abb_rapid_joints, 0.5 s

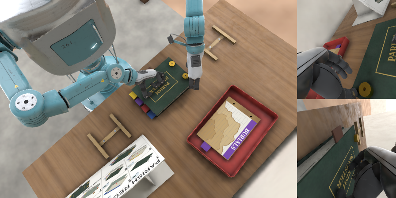R joints 104 5 -107 98 43 -39 14, 502 141 859, 58 5 -81, -9 100 0, 30, tips 15 16 107, 16 78 108, 6 44 74. L joints 91 66 -84 107 75 -47 14, 564 272 879, 6 -4 -100, -86 51 -7, 32, tips 12 -25 123, 24 -72 126, 7 -71 125. Torso joints 213. Base. Camera 807 -22 1711, -33 12 -94, 59 80 -10
T_ROB_R: MoveAbsJ [103.5,5.0,-107.1,98.3,43.5,-38.9,13.7], vmax, fine, tool0;
T_ROB_R: g_MoveTo 30.0;
T_ROB_R: Set_thumb [14.7,15.8,107.1];
T_ROB_R: Set_index [15.9,77.9,107.6];
T_ROB_R: Set_middle [6.2,43.7,73.9];
T_ROB_L: MoveAbsJ [90.6,66.1,-83.8,106.8,75.2,-46.9,13.9], vmax, fine, tool0;
T_ROB_L: g_MoveTo 31.5;
T_ROB_L: Set_thumb [12.2,-25.0,123.5];
T_ROB_L: Set_index [24.1,-71.8,125.7];
T_ROB_L: Set_middle [6.6,-71.1,125.0];
Set_torso [213.1];
Set_base [0.0,0.0,0.0];

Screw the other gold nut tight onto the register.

T_ROB_R: MoveAbsJ [103.0,4.8,-107.6,97.7,43.3,-38.5,13.5], vmax, fine, tool0;
T_ROB_R: g_MoveTo 30.5;
T_ROB_R: Set_thumb [16.5,15.0,108.1];
T_ROB_R: Set_index [16.9,77.2,108.4];
T_ROB_R: Set_middle [6.2,43.8,74.1];
T_ROB_L: MoveAbsJ [91.8,63.2,-85.6,110.5,69.1,-48.1,22.8], vmax, fine, tool0;
T_ROB_L: g_MoveTo 33.8;
T_ROB_L: Set_thumb [14.5,-23.3,124.2];
T_ROB_L: Set_middle [6.6,-71.3,125.1];
Set_base [-0.1,0.1,0.0];
